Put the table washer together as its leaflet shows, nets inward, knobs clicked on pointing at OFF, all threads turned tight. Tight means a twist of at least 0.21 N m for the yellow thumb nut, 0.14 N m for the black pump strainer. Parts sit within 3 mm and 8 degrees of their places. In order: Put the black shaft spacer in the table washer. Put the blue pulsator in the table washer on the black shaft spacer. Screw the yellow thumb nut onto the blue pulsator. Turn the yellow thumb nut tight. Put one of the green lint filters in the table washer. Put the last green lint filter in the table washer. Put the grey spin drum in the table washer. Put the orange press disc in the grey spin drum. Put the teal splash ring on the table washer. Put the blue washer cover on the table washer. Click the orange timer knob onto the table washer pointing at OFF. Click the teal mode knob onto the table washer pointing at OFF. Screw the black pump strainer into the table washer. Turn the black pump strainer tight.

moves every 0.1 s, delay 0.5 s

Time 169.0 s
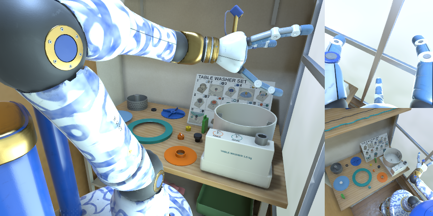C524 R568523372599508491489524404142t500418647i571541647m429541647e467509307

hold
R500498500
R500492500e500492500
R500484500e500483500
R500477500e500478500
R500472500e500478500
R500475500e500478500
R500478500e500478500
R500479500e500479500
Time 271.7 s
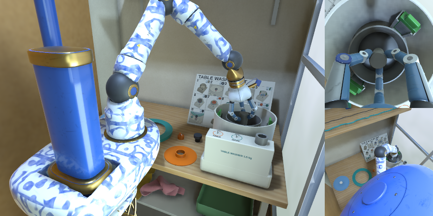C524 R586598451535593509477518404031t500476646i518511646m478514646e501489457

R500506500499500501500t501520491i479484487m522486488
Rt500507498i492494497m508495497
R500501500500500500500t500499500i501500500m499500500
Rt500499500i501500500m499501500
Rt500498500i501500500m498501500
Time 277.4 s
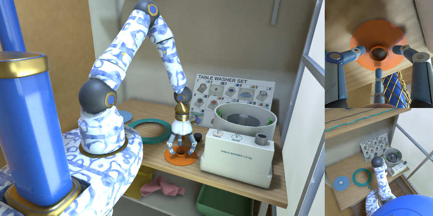C524 R520637446499600500501500400066t500459647i535520647m464521646e486500452

Rt500505500i496498500m504498500
Rt500505500i496498500m504498500
Rt500505500i496498500m504498500
Rt500505500i496498500m504498500
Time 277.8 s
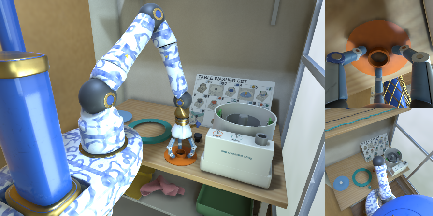C524 R520641446499600500501500400061t500463647i534519646m466520646e490503453

Rt500505500i496498500m504498500
Rt500500499i496498500m504498500
Rt500499500i496498500m503498500
R500499500i499499500m503498500
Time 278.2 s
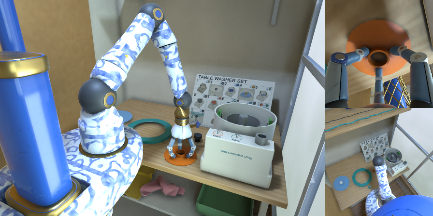C524 R520641446499600500501500400052t500468647i530517646m469518646e490503453

R500493500t500503499i497498499
R500484500t500510497i489494496m511494496
R501468501501500498500t500516494i482490492m517490492
R503455502503500495500t500516494i480489491m519489491
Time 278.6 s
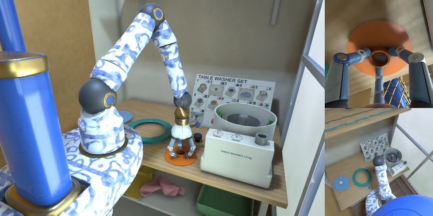C524 R520641446499600500501500400045t500471646i527516646m473516646e490503452

R505445504504500493500
R508439505505500491500
R511436507505500490500
R516438507504500491500
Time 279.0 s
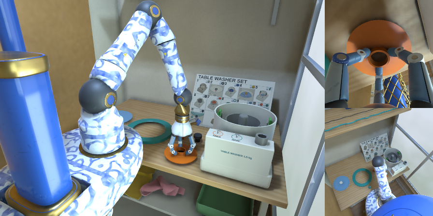C524 R521637446500600500501500400042t500472646i525514646m475515646e488501452

R525443507502500493500
R535449506501500495500
R547459504500499496500
R557470502
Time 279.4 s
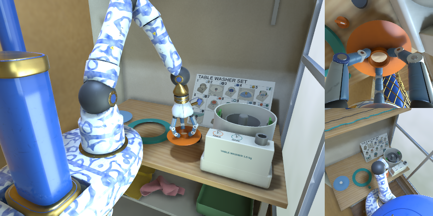C524 R524613449511599507501507400040t500472646i525514646m475515646e471486442

R564480501498498501500
R566486501498498503500
R567493500497498506500
R566499499496498509500
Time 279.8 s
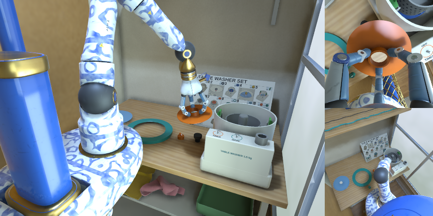C524 R536590451520597510502510401040t500472646i525514646m475515646e460479430

R560511499495498511500
R551521500495498511500
R532524500497499508500
R515520500499500504500
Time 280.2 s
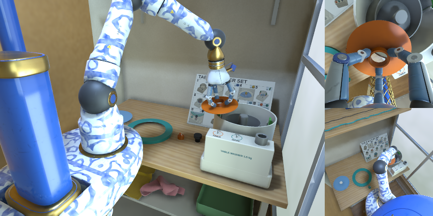C524 R562582452517598508505507400040t500472646i525514646m475515646e473486440

R504510500
R501503500500500499500
hold
hold
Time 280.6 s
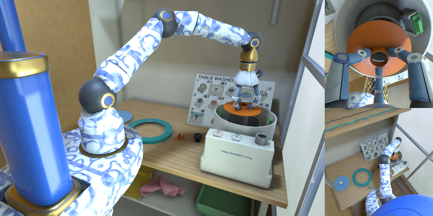C524 R585588451500600500507500400040t500472646i525514646m475515646e502507447

R500503501500500499500
R500508501501500498500
R500509501
R500507500
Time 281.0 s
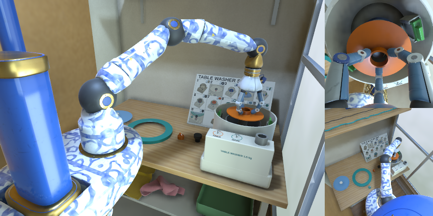C524 R587592451498600500507500400040t500472646i525514646m475515646e508514446

R500504500
hold
hold
hold
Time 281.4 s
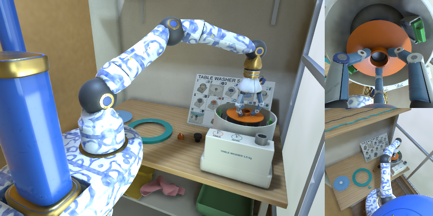C524 R587594451500600501507501400040t500472646i525514646m475515646e507514447

R500505499
R500509499
R500511499
R500511499t500511496i485493494m514492494
Rt500504499i495497499m505497499
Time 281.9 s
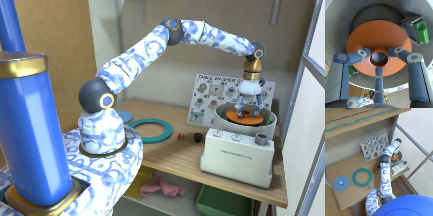C524 R587595451500600501507501400040t500472646i525514646m475515646e507514447

R500502500t500499500i501500500m499500500
Rt500499500i501501500m499501500
Rt500498500i501501500m498501500
Rt500498500i502501500m498501500
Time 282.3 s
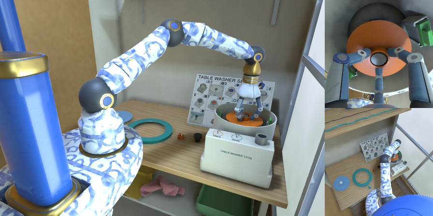C524 R587599451500600501507501400040t500472646i525514646m475515646e508515447

Rt500494500i505503500m495503500
Rt500493500i507504500m492504501
Ri508504500m491505501
R500500500i506504500m492504501
R500494500i502501500m493504501
R499484500t500497500i501501500m492504501
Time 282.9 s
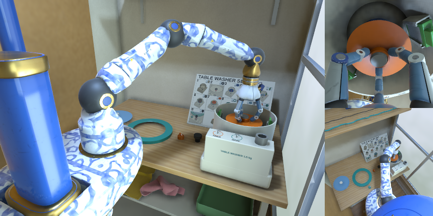C524 R587600451500600501507500400046t500469646i527516646m473516646e508516447

R492470503501499497500t500492500i505503500m493504500
R481460506504497492500t500487500i510506500m491505500e465463501
R464462513507495486500t500483500i514508500m489506500
R448472518509493482500t500482500i516509500m487508500
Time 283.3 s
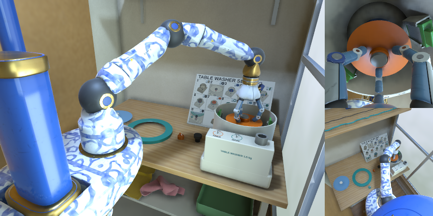C524 R587600451500600500507500400061t500463646i535520646m466519646e508516447

R438488522510492482500t500482500i516509500m485509500
R435504524509491484500t500482500i516509500m484509500
R438517525506490488500t500484500i514508500m487508500
R440523525504490492500t500490500
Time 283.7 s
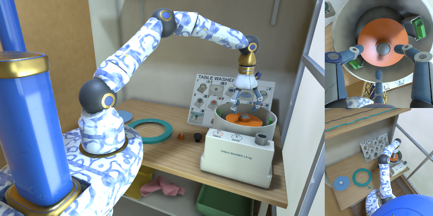C524 R582587453508600505510504401079t500453646i541524646m457525647e501507447

R442525525502490497500
R443526525500490500500
R444527526498489503500
R445527527497489505500
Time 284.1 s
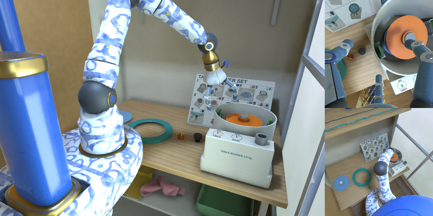C524 R557584463532592521525514404123t500430647i560535647m439535647e472484438

R445527527496489506500
R444527527495489507500
R444527527494489508500
R445527527493490508500
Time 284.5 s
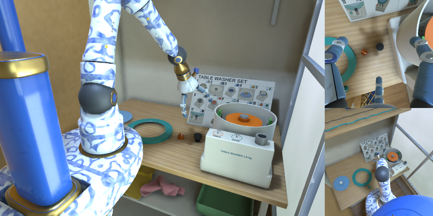C524 R533594474533590528539514409137t500423647i567538646m434539647e462479430

R447526526492490508500
R450524525491490508500
R461519519492492506500
R474512513494495505500
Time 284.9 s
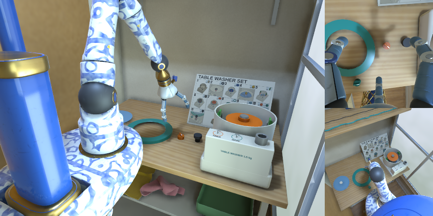C524 R509606486520594526552512416137t500423647i567539646m434539647e458481437

R488505506
R497501502
R500500500
hold
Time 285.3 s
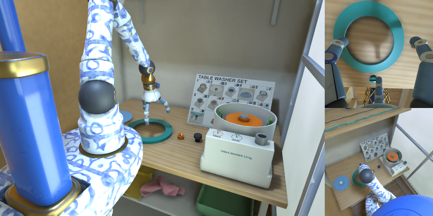C524 R487617496507599516563508422137t500423647i567538647m434539647e450488450

hold
Rt500496499i503502499m496502499
Rt500486494i512507495m487507494
Rt500476487i522513488m478513488
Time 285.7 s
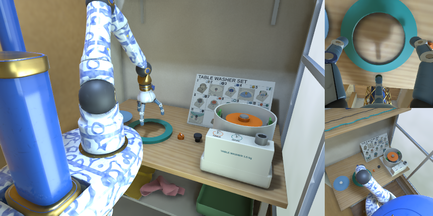C524 R482619498504599512565507424137t500423647i567538647m434539647e446492454

Rt500473483i525514484m475514484
Rt500481486i519511486m481511486
hold
Rm496502496
Rt500499499
Rt500501501i499499501m501499501
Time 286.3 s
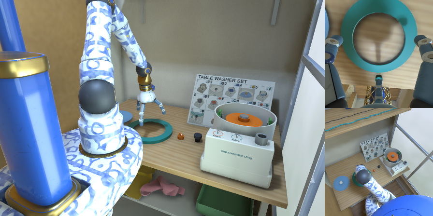C524 R482619498504599512565507424142t500410641i577544642m423545642e446492454

R500503500499499500500t500507506i493496505m507496505
R500506501t500512510i489493508m511494508
R501508502498500501500t500511509i490494507m510494507
R501509503t500513509i491495507m509495507
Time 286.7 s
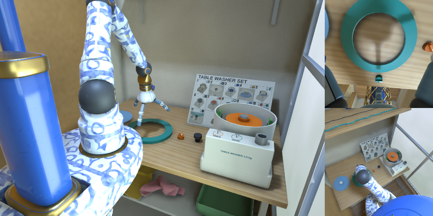C524 R482619498504599512565507424142t500392627i595555629m405555629e446492454

R501510503498500501500t500512508i491495506m508495506
R501510502498500501500t500511507i489494508m511494508
R501509502498500501500t500509506i488494508m512493508
R500510502498500501500t500508503i490495505m511494505
R500510503497500500500t500507502i491495503m509495503
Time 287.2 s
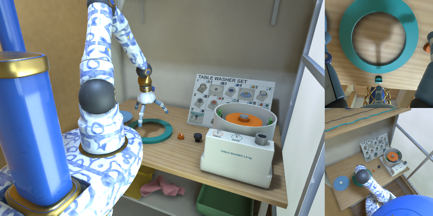C524 R482622499503599510565506424142t500401636i586550636m414550636e447494456

R501510503497500500500t500506501i497498501m503498501
R501509502498500501500t500501500i499499501m502499501
R501509502498500501500t500498499i493495502m508495502
R500510502498500501500t500497500i498498500m502499500
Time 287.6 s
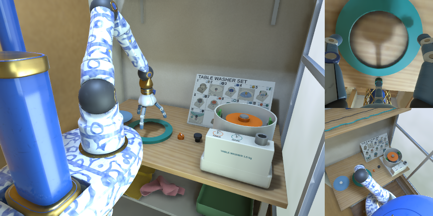C524 R483626500502600507565504424142t500415645i575544644m424544644e448497460

R500510502t500502500i500500499m499500500
R501510501498500501500t500509502i495497501m505497501
R501510502t500502500i501501499m499501499
R500512502499500500500t500502501i497498501m503499501
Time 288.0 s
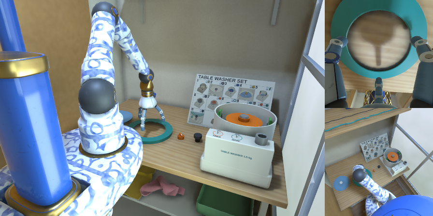C524 R483630501501600503565502424141t500422647i569540647m432540647e447501464

R500515501499500500500t500498499i503502499m496502499
R501516500
R501515501t500497499i504503499m496502499
R500509500t500492498i508505498m493504498
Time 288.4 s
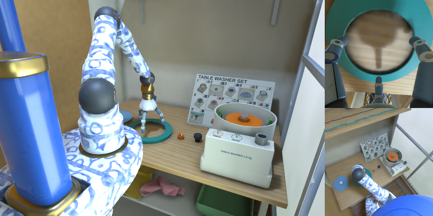C524 R483634501500600501565501424135t500423647i565537647m435538647e448505468

Rt500491498i508505498m492505498
Rt500492498i507504498m493504498
R500501500m496503498
Ri504502498
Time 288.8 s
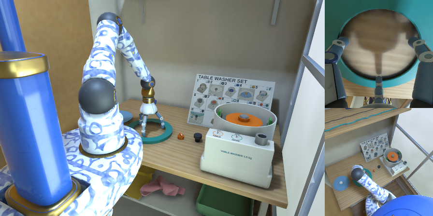C524 R483640502499600499565499424134t500424647i565537647m435538647e449510471

Rt500496498m497502498
Ri505503498m496503498
Rt500495497i505503497
Ri506504497m495503497
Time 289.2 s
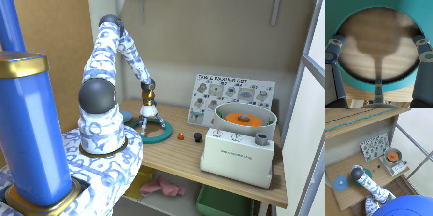C524 R483643502500600499565499424142t500417646i572541646m428541646e450511472

hold
Rt500494497i506504496m494504497
Ri507504496m494504497
Rm493504497
Ri508505496
Rt500495498m493505496
Rt500496498i509505495
Rt500497499m492505495
Ri509506494
Rt500498500m491505495
Rt500498500i510506494
Rt500499500m490505495
Ri511505495
Rm490504494
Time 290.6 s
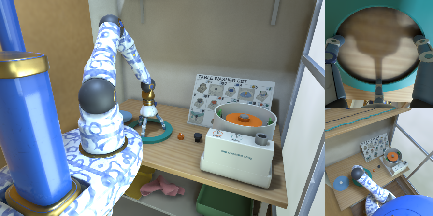C524 R483643502499600499565500424142t500418645i572542646m428542646e450512473

R501496499i512504494
R501488499m489503494
R504475497502500499500t500498499
R510462493506500497500i511503494m488503494
R520453487509500494500i512503494
R530451480511500493500i511502494
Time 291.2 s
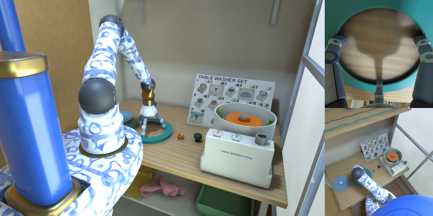C524 R483643502499600499565500424142t500419646i572544645m428543646e450511472

R538452475512500492500m488504494
R542454473510500492500
R543456473506501492500
R543458473503501493500t500496499
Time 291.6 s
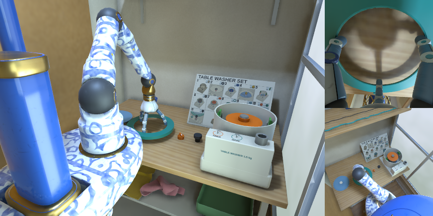C524 R485633501501600503565502424142t500421647i573544645m427543645e450503466

R545460473501501493500
R547461473499501494500i511502495
R550465474497501495500
R553469473496500496500e507499496
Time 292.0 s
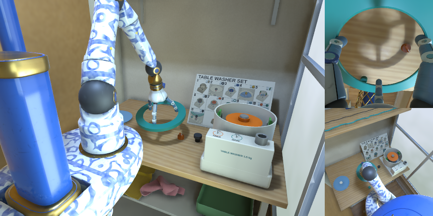C524 R500613492512597520566508425142t500422647i574543644m426542645e456486446

R557475473495500497500
R559480474495500498500
R561486474495499500500t500495498
R562490474495499502500i510503495
